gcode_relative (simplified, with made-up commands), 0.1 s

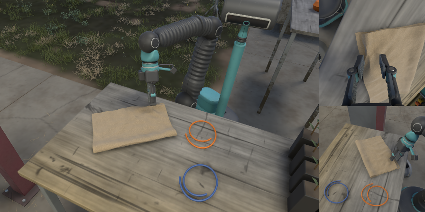R 372 82 43, 16 30 -94, 43 84 34, 32. Camera 823 641 662, -49 -56 -67, -77 64 3

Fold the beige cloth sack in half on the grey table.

G91 G1 X-3.2 Y4.6 Z10.4 A-2.3 B1.2 C-0.3 S46.2
